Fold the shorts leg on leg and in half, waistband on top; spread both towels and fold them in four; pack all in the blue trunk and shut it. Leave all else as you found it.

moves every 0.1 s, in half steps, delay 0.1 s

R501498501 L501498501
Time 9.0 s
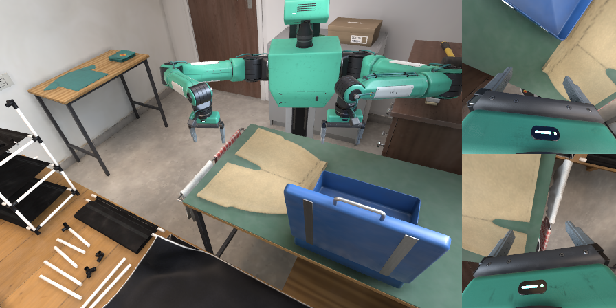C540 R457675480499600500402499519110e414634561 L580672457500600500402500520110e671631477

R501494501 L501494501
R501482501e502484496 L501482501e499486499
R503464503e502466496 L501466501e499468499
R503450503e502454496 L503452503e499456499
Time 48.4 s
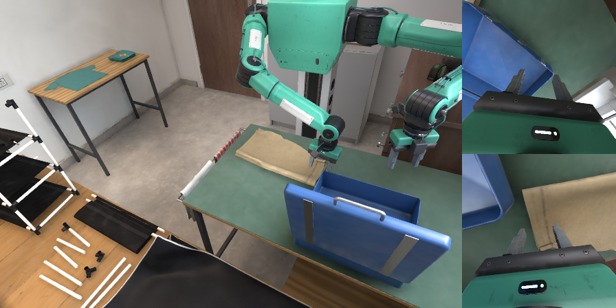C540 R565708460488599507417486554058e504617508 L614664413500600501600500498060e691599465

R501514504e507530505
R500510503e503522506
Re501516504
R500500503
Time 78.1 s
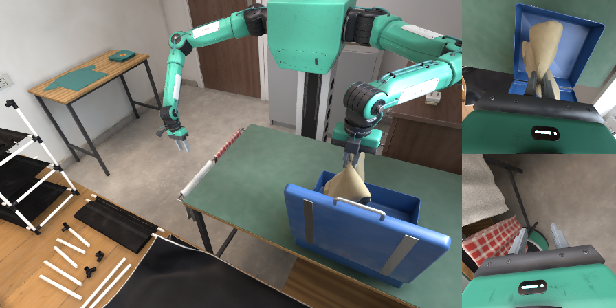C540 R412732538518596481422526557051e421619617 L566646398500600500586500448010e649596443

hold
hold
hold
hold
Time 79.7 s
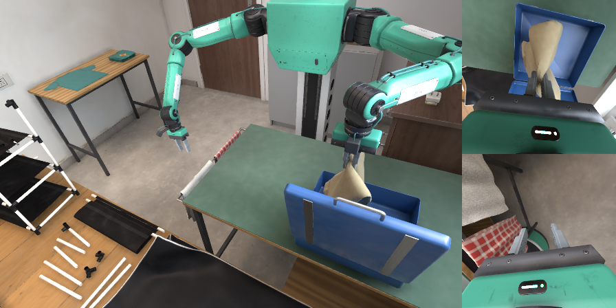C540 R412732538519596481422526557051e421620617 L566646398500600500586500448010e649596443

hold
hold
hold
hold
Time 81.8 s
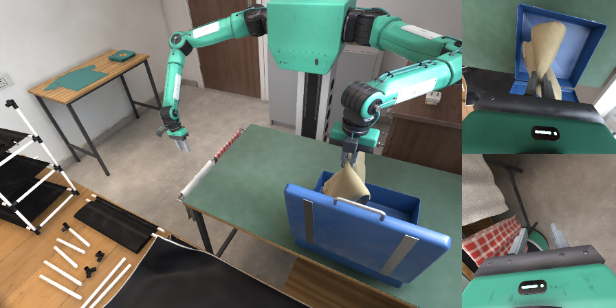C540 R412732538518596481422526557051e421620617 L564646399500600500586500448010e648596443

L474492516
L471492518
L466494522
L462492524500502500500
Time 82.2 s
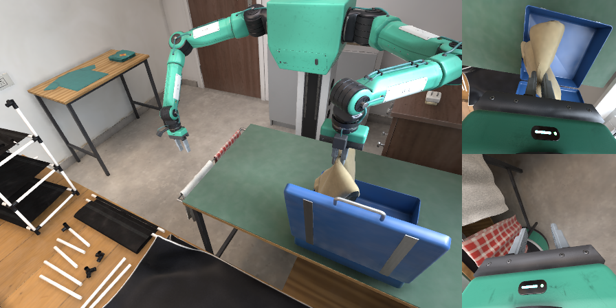C540 R412732538519596481422526557051e421620617 L558644403500600500586500448010e644596442

L458492525
L456494526
L455496528e461492495
L453496526
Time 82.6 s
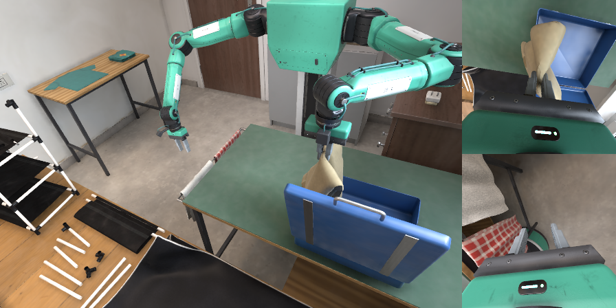C540 R412732538519596481422526557051e421620617 L549644408500600500585500448010e638596441

L455494525500502500500
L456496526
L458498525
L456502523
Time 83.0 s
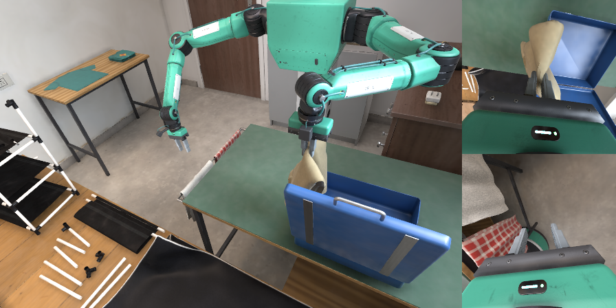C540 R412732538519596481422526557051e421620617 L539643413500600500585500447010e630595440

L455514525
L455528525
L462538518
L475540512
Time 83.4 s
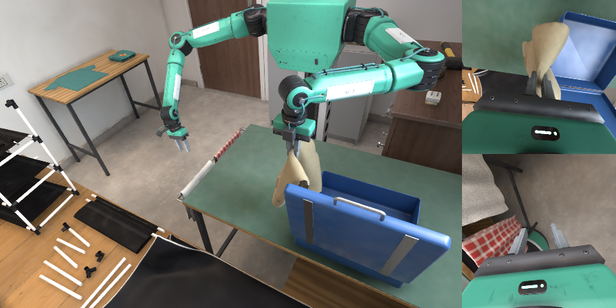C540 R412732538519596481422526557051e421620617 L529648418501600500585500447010e621597440

L497544503e489514499
L515546492e506516500
L528542483
L535542479
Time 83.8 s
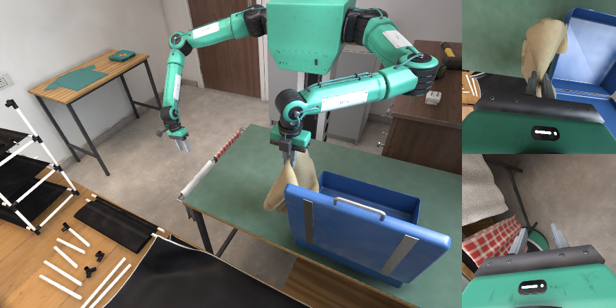C540 R412732538519596481422526557051e421620618 L528658418500600500585500447010e619601440

L539538478501500504500
L538530479504500507500
L542522478505500509500
L545520475505500509500
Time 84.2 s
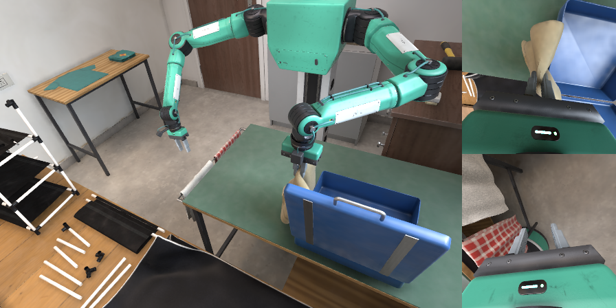C540 R412732538519596481422526557051e421620618 L535666413497600502585504447010e626605440

L547518474505500509500
L547518474505500509500
L547520474504500507500e535512506
L547522474504500507500e532508506
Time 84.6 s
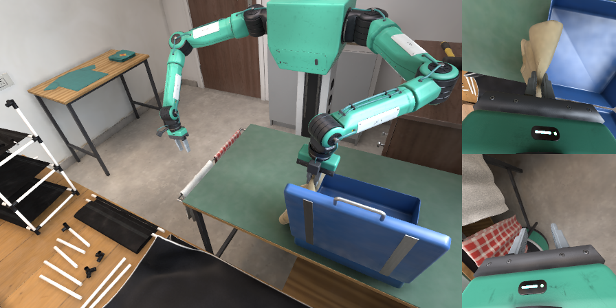C540 R412732538519596481422526557051e421620618 L545670407491599506584511447010e635609441

L545522475
L544524477
L544526477
L544524477
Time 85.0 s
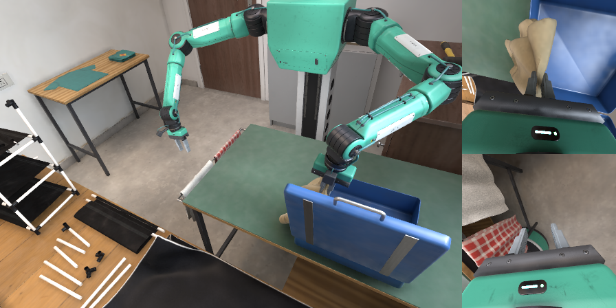C540 R412732538519596481422526557051e421619617 L554676401488599508584514447010e642611442

L541522479
L536520481
L532518482
L529516484
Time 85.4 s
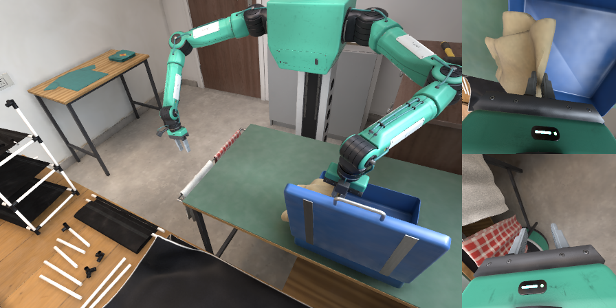C540 R412732538519596481422526557051e421619617 L562681397488599508584514447010e646613443

L525514488
L520512492
L516508494
L512504495
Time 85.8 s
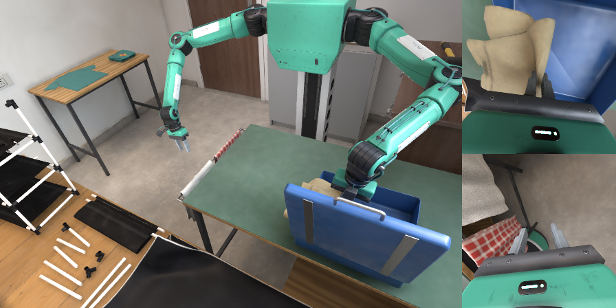C540 R412732538519596481422526557051e421619617 L566685394488599508584514447010e648615444

L507502496
hold
hold
hold
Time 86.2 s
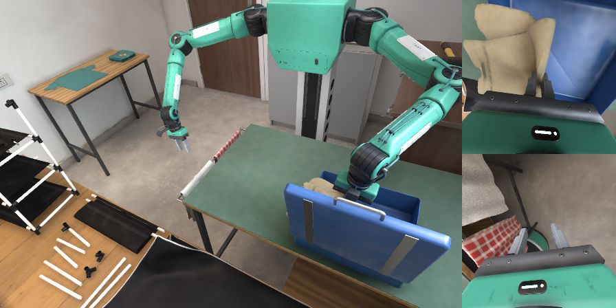C540 R412732538519596481422526557051e421619617 L567685393488599508584514447010e648615444

hold
hold
hold
hold
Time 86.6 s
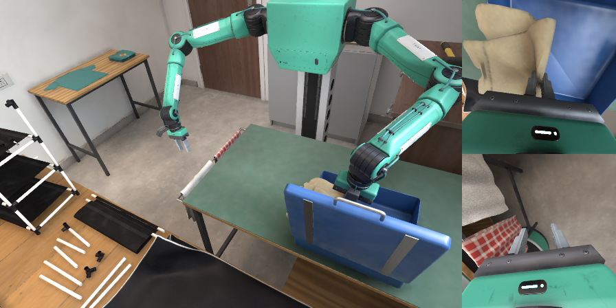C540 R412732538519596481422526557051e421619617 L567685393488599508584514447010e648615444

hold
hold
hold
hold
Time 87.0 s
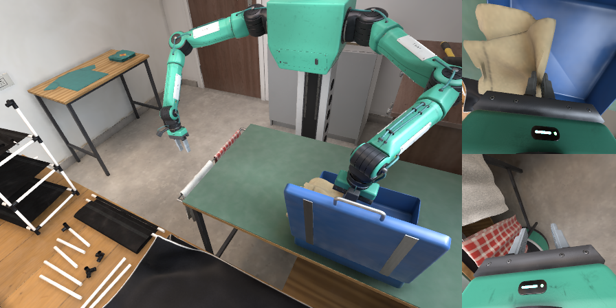C540 R412732538519596481422526557051e421619617 L567685393488599508584514447010e648615444

L504502502
L506506500
L507514499
L509518498500498500500e494504500
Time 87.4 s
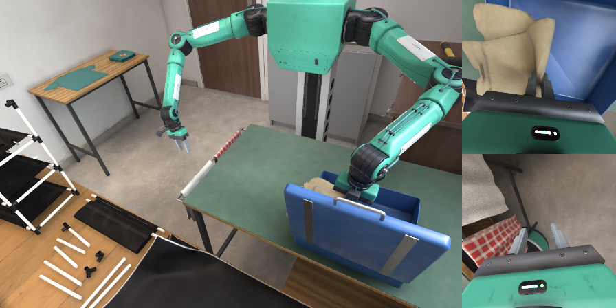C540 R412732538519596481422526557051e421619617 L568686393488599508584514447010e648616444

L512524495e494504500
L515526492500498500500
L516528494500498500500
L517526492499498501500
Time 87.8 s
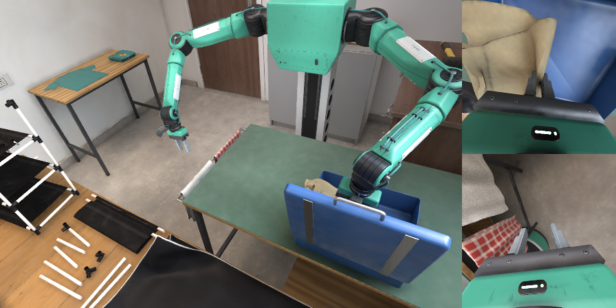C540 R412732538519596481422526557051e421620617 L570692391488599508585514449010e648617445

L519526491499498501500
L519526491
L519524491499498499500
L520522490
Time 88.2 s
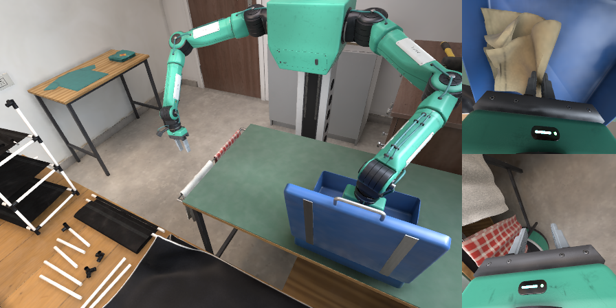C540 R412732538518596481422526557051e421620618 L573698389488599507585514450010e649620445

L522522488499498499500
L523524487
L525522486499498499500
L528518486
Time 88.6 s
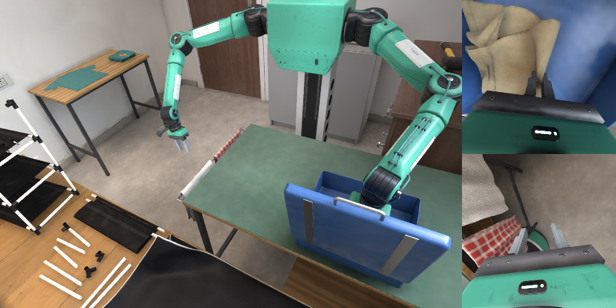C540 R412732538518596481422526557051e421620617 L578704386489599507586513451010e648622446

L528514486499498499500
L529512487499498499500
L528510486499498499500
L528508486499498499500
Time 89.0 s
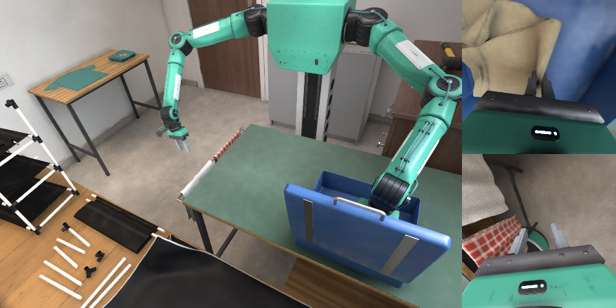C540 R412732538519596481422526557051e421620617 L583707383490599506587512452010e649624446

L526506487499498499500
L523504490e492500497
L517502492e492498497
L512500495499500499500
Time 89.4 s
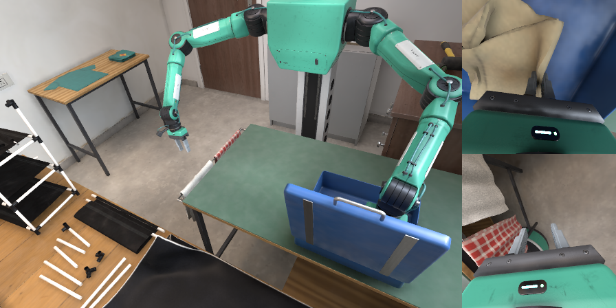C540 R412732538518596481422526557051e421619617 L588709380490599505587511453010e649624447

L507500499
hold
hold
hold
L504498499500498500504
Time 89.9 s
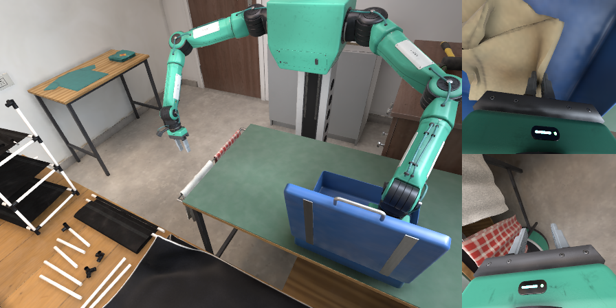C540 R412732538519596481422526557051e421620617 L589709379491599505587510453010e649624446

L506498497500498500510
L509496498500498497507
L510496496500498497509
L512496495499498499500
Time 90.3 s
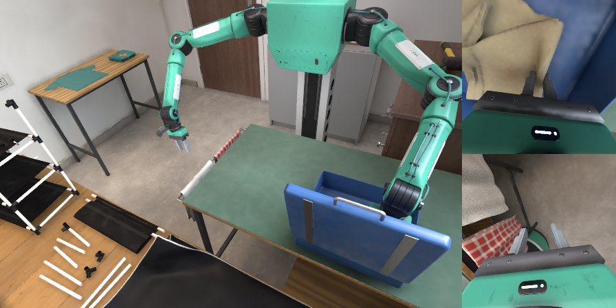C540 R412732538518596481422526557051e421620617 L590709378492600505588509454018e649624446

L510496496499498499518
L509494498499496499500
L506492497500496497506
L504490499500496497500
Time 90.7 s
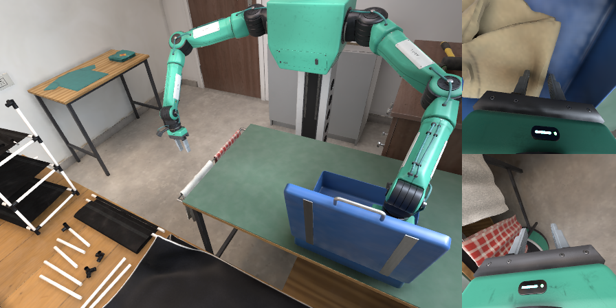C540 R412732538518596481422526557051e421619617 L592708377493600504589508456046e649623446

L504486502497496497500
L506478503497496497500
L506468503499496499504
L504462504500496497500
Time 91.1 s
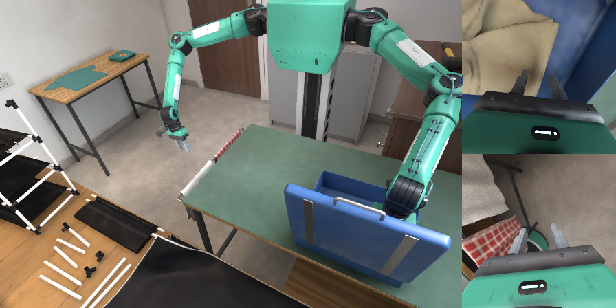C540 R412732538518596481422526557051e421620617 L593705377495600503591506458050e651622446

L504458504499494496500
L502456509497488497500
L501454513499482499500
L498450518500478497500e509474498
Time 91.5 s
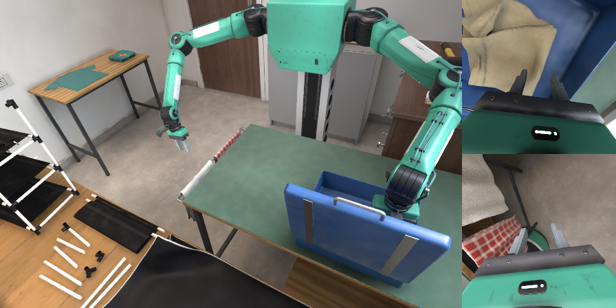C540 R412732538519596481422526557051e421620617 L594696378497600501594503465050e654618446

L495446524500478497500
L489442529499478499500
L487440536499478499500
L484432542500476497500
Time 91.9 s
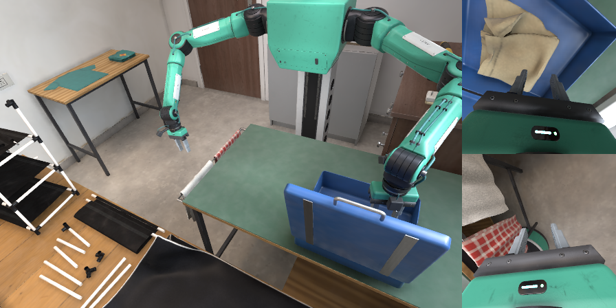C540 R412732538519596481422526557051e421619617 L592685384499600500598501481050e659612447

L484432545501478499500
L485442540500482500500
L489454532500486500500e506482500
L495474518501492499500e497486497
